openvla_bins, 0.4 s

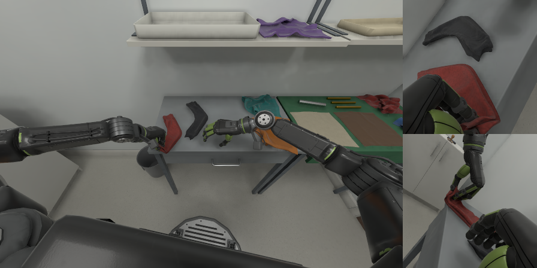R 54 33 591, -37 54 76, -91 -36 -18, 62, tips 15 8 124, 21 85 126, 4 85 125, -13 86 121, -28 88 109. L -184 58 611, -3 67 74, -48 64 -60, 1, tips 15 -34 125, 21 -50 126, 4 -50 125, -13 -47 122, -28 -49 109. Base. Head 10 50. Camera 1305, 0 -64 -77

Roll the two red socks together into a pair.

128 128 128 128 128 128 164 128 128 128 128 128 128 128 128 128 128 128 128 128 128 128 130 124 128 93 113 139 0 129 120 125 127 133 126 129 131 127 128 128 128 128 128 128 128 128 128 128 128
